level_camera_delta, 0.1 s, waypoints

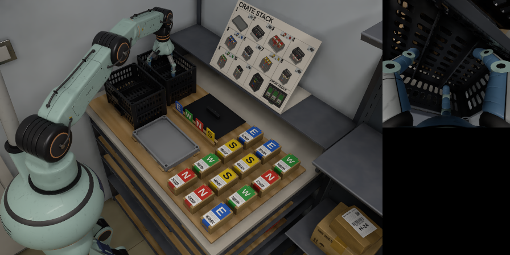R -127 973 1344, -1 100 0, -62 0 78, 115, tips 0 -66 147, 57 32 146, -57 32 146. Base. Camera 1091, 0 71 70, 100 0 0

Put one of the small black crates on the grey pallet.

R500508501501501499499t500501499i500500500m500500500 B500500500
